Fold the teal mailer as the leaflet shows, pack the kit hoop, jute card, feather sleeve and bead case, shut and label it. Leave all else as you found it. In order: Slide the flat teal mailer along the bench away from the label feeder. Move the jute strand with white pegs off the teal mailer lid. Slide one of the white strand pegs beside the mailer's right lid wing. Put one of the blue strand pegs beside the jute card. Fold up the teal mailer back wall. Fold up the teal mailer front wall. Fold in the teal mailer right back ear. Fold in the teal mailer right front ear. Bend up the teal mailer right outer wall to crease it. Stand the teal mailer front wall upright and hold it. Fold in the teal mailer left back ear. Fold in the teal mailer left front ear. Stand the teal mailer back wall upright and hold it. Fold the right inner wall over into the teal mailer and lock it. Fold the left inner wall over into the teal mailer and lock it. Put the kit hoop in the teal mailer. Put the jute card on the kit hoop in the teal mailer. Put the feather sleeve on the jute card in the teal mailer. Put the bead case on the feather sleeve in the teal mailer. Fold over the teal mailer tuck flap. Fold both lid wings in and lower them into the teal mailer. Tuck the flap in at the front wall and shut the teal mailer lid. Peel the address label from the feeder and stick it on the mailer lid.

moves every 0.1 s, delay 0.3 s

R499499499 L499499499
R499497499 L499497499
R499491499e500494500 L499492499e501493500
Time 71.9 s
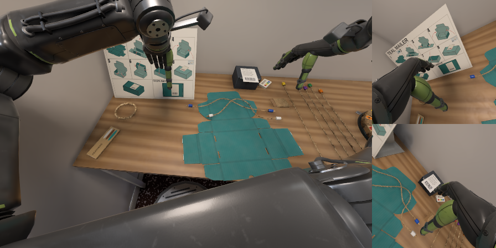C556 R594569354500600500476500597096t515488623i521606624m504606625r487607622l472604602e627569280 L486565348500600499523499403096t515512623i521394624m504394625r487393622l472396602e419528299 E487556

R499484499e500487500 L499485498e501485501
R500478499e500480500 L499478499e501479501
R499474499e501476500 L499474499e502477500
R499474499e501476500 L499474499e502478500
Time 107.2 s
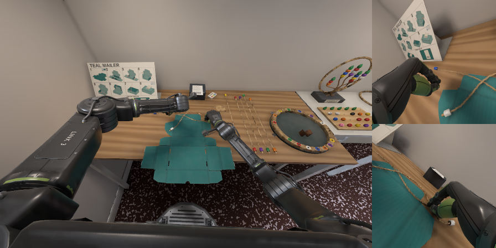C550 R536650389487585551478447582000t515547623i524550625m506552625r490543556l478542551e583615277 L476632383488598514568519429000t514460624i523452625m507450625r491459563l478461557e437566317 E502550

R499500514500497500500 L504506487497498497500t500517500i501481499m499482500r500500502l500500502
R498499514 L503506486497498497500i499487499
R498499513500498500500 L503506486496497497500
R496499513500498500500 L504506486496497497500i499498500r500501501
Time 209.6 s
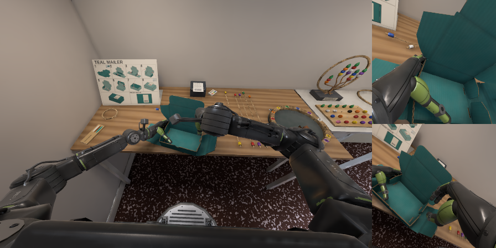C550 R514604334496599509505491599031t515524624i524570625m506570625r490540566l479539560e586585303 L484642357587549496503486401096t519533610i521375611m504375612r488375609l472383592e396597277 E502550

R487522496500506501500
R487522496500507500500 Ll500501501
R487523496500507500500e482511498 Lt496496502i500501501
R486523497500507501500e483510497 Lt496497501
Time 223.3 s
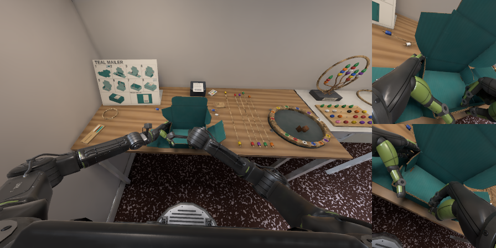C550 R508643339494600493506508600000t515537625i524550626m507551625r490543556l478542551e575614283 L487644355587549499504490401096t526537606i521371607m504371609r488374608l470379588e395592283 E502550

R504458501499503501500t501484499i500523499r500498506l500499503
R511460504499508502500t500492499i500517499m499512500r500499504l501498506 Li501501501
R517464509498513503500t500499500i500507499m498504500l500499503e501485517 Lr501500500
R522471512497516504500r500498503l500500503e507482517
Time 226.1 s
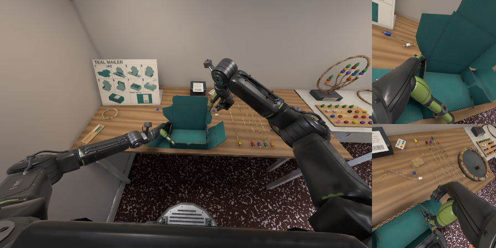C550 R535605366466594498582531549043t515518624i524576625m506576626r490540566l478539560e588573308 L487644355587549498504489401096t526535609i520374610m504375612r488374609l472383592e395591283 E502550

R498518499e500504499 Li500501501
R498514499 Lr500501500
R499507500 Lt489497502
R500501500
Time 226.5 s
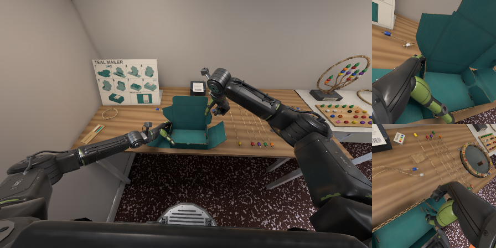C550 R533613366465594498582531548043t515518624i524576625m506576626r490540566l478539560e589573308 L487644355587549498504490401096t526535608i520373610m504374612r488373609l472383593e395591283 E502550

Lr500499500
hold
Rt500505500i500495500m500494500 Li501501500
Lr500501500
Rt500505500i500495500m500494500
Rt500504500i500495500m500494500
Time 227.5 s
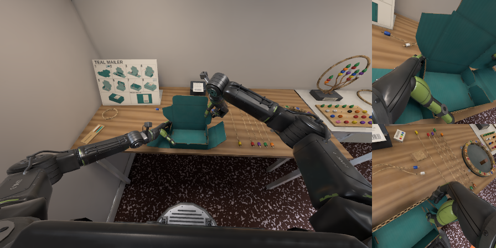C550 R533615366465594498582531548030t515524624i524569625m506567626r490540566l478539560e588574308 L488643355587549498504489401096t526535608i520373609m504374612r488375609l472383593e395591283 E502550

Rt500504500i500495500m500494500
Rt500504500i500495500m500494500
Rt500504500i500495500m500494500
Rt500505500i500494500m500494499
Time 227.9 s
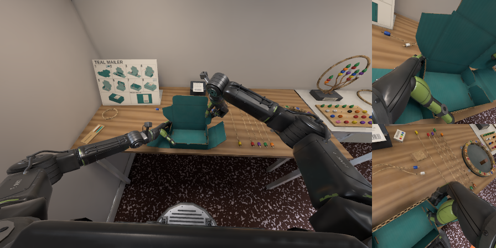C550 R533615366465594498582531548018t515528624i524563626m506560626r490540566l478539560e588574308 L488643355587549498503489401096t526535608i520373609m504374612r488374609l472383593e395591283 E502550

Rt500505500i500494500m500495499
Rt500505500i500494500
Rt500505500i500495500m500499500
Rt500501500i499498499
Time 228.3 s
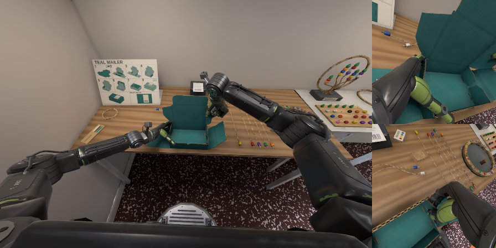C550 R533615366465594498582531548006t515533624i524557626m506553625r490540566l478539560e588574308 L488643355587549498504489401096t526535608i520373609m504374612r488375609l472383593e395591283 E502550

Rt501513495i498492496m499493496r500500499l500501499
Rt503526489i496486494m498487493r500500497l501500497 Lr500499500
Rt504533483i495482492m498484490
Rr500500497l501501497
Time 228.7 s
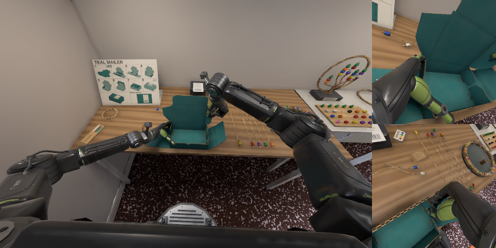C550 R533615366465594498582531548002t515535625i524554626m507552626r490540566l478539560e588574308 L488643355587549498504489401096t526535608i520373609m504374612r488375609l472383593e395591283 E502550

R500499500501496500500t503533483m496483490r500500497l501501497 Lt490496502i500501502
R500499500504489501500i492486493 Lr500501500
R501499500506483501500r500500497l500500498
R502500500506481501500 Lt490496503i501502501
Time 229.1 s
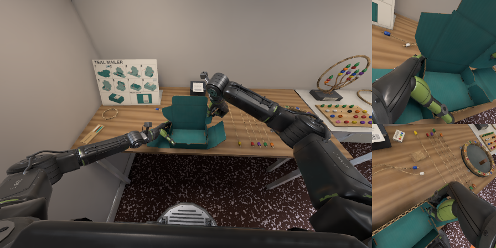C550 R533615366466594498582531548000t516538624i528550625m507551625r490540562l479540556e588573307 L487643355587549498504490401096t526535608i520373609m504374612r488374609l472383593e395591283 E502550

R502500501506481502500r500501497l500500498 Lt490496503r500499500
R502500501506481502500
R502499501507481501500
R502500501507481501500i492485492r499501498l500501498 Lr500501500
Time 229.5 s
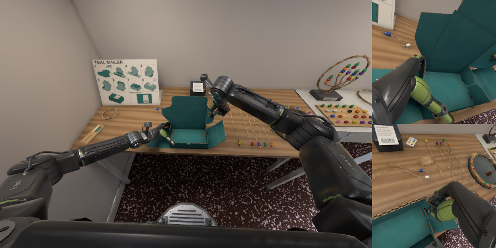C550 R534615367467594498569526568000t516538624i527550625m506551625r490540559l479540554e595574304 L487643355587549498504490401096t525536608i520373610m504374612r488375609l472383593e395591283 E502550

R502500501506481501500
R502500501506482501500e515498490
R503500502506482501500r500502499l500501499 Lr500499500
R504500503506482501500
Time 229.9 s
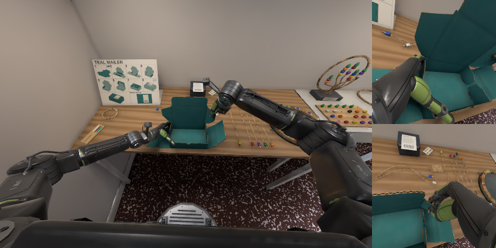C550 R535615368466594498547519586000t516538624i525551625m506550625r490541557l479541552e601575300 L487644355587549498504489401096t526536608i520373609m504374612r488374609l472383593e395591283 E502550

R504500503506482502500
R504500503507482501500 Lr500501500
R503500503507482501500
R504500503506483501500
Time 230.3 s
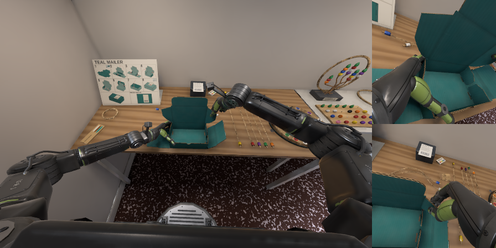C550 R536615369466594497522511597000t516538624i522552625m506549624r490543555l478542551e607574296 L488643355587549498504489401096t526536608i520373609m504374612r488373609l472383593e395591283 E502550

R504501503506483501500 Lr500499500
R504501504506482501500
R503501504506482501500t502531484m498486491
R503500504506482500500
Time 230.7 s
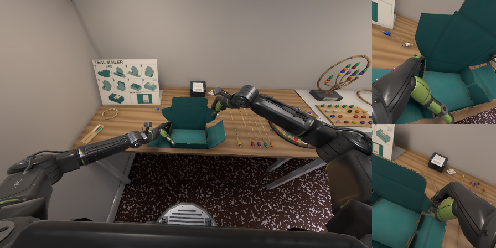C550 R537615370466594498496501600000t517539624i522552625m506549624r490543555l478542550e610574293 L488643355587549498504489401096t526536608i520373610m504374612r488375609l472383593e395591283 E502550

R502500504507482500500
R502500504507482501500
R502500504506482501500t500530485i497481492m498487492
R502501505506482501500
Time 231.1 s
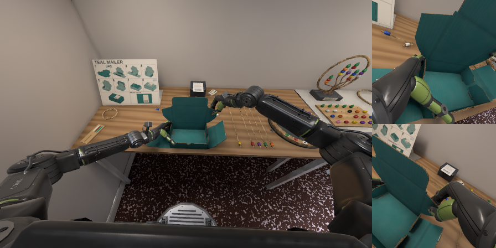C550 R537615372466594497473493596000t517539623i522553625m507549624r490543555l478542550e611574292 L488644355587549498504489401096t526536608i520373610m504374612r488373609l472383593e395591284 E502550

R501500504505486501500
R501500501502493500500
hold
R502500499500500500500t499529485i496480490m499486491
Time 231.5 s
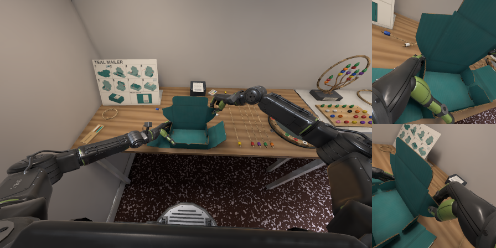C550 R537615374466594498449483584000t517540623i523554626m506549624r490543555l478542550e610576293 L488643355587549498504489401096t526536608i520373609m504374612r488373609l472383593e395591283 E502550

Re501497500
hold
hold
hold
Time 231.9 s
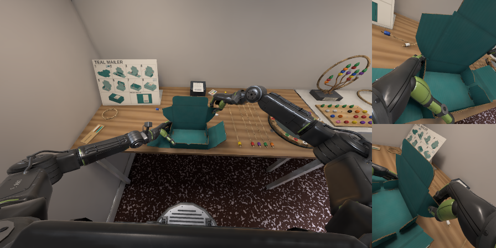C550 R538615375466594498444481581000t517540623i523553626m506549624r490543555l478542550e609576293 L488643355587549498504489401096t525536608i520373610m504374612r488373609l472383593e395591283 E502550

R502500497497507500500t498515494i498490496m499493496
R502499496494515500500t499500500i499500500m500499500
R502499495493518499500t500498500i500502500m500502500
R501499495494517499500t500496500i500504500m500504500
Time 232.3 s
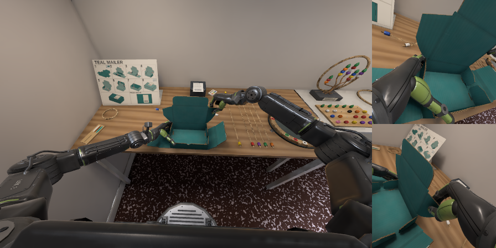C550 R538615375466594498445481581000t517540623i524553626m506549624r490543555l478542550e610575293 L488644355587549498503489401096t526536608i520373610m504374612r488373609l472383593e395591283 E502550

R501499497496511500500t499490500i501511499m501515500r500499502l500499501
Rt498475500i500524499m500523500r500496504l501498505
Rt498478500i499518499m500520500r500499505l500499504
Rt499488500i499512499m499514500r500499503l501498504
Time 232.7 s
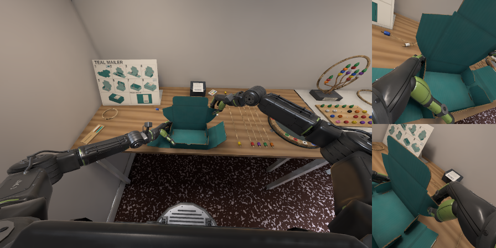C550 R538615373466594498464489593002t518537624i524556626m507551625r490543555l478542550e611573292 L488644355587549498503489401096t525536608i520373610m504374612r488373609l472383593e395591284 E502550

Ri500503500r500501505l500499504
Rl501499504
Rl500501503
Rr500500502l501500502
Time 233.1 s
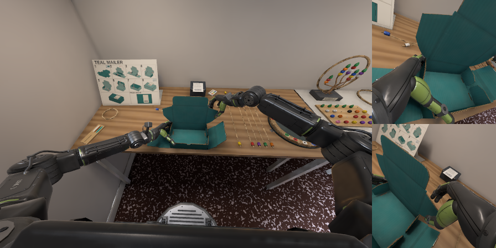C550 R538615373466594498467490594046t515515624i524577625m507576625r490541560l478539555e611573292 L488644355587549498503489401096t525536608i521373610m504374612r488373609l472383593e395591283 E502550

hold
hold
Rr500499501
hold
R499499499
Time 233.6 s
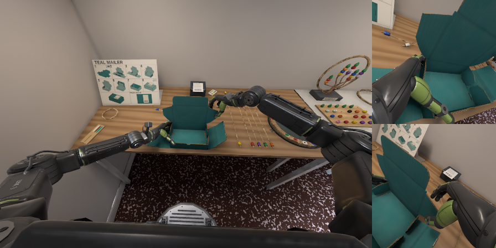C550 R538615373465594498467490594047t516515624i524578625m506577625r490540566l479539560e611573292 L488644355587549498503490401096t525536608i521373610m504374612r488373609l472383593e395591283 E502550

hold
R499500499
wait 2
R498498507501499500500
R497497514501497500500
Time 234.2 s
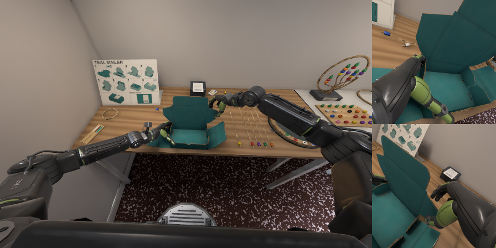C550 R538615373466594498467490594047t516515624i524578625m506577625r490540566l479539560e611573292 L488644355587549498503490401096t525536608i521373610m504374612r488373609l472383593e395591283 E502550

R495497517503493500500
R494497515504489500500
R493497513505486501500t499501500
R495497509505487501500
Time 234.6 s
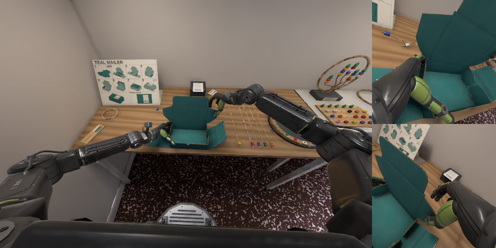C550 R537615378466594498462489592047t516515624i524578625m506577625r490540566l479539560e608574295 L488644355587549498503490401096t526536608i521373609m504374612r488373609l472383593e395591283 E502550

R505496501501498500500
R515494493497510499500t500503500
R521492488495516500500
R522492485494517502500t500501500e521489485
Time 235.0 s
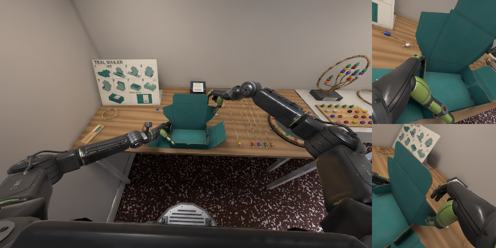C550 R535614381465594497450484585048t515515624i524578625m506577625r490540566l479539560e604574297 L488644355587549498504489401096t526536608i521372609m504374612r488373609l472383593e395591283 E502550

R526494482495515505500t500506500i499497500m500497500r500500499l500500499e524492479
R529497478496513509500t500500501i500499500m500500501r499500500l500501500e527498471
R529502475496511512500t500507500i499496500m500497500r500500499l500500499e527502466
R527505475497511513500t500498500i500501500m500501500r500500501l500500501
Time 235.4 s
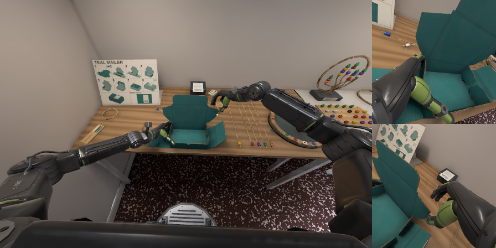C550 R545611376462593499472490595044t515517624i524577625m506577625r490540566l479539560e614571290 L488644355587549498504490401096t525536608i521372609m504374612r488373609l472383593e395591283 E502550

R522511476497511514500i500501500
R518518477497510514500m500501500
R514525479498510514500
R511528480498511514500
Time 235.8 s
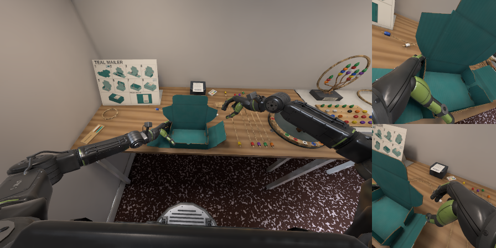C550 R555612367448585502488490599040t515520624i523575625m506576625r490540566l479539559e622571279 L487643355587549498504490401096t525536608i521372609m504374612r488373609l472383593e395591283 E502550

R509530479497510514500
R510530479497510513500
R509531480498510513500
R507528481498510513500
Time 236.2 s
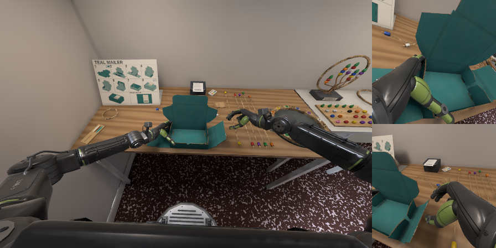C550 R561623358432573508505494600044t515517624i524577625m506576625r490540566l479539560e628573267 L487643355587549498504490401096t525536608i521372609m504374612r488373609l472383593e395591283 E502550

R506518488499507508500
hold
hold
hold
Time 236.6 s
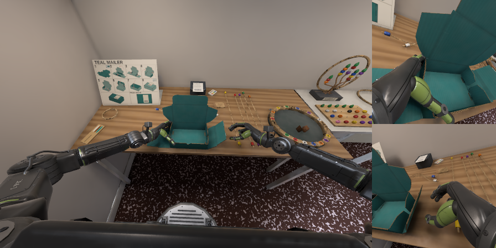C550 R564635351421559518521499598044t515517624i524577625m506576625r490540566l479539560e630578257 L487643356587549498504490401096t525536608i521372609m504374612r488373609l472383593e395591284 E502550

R499499499
hold
R499499499
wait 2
R491506501502498499500
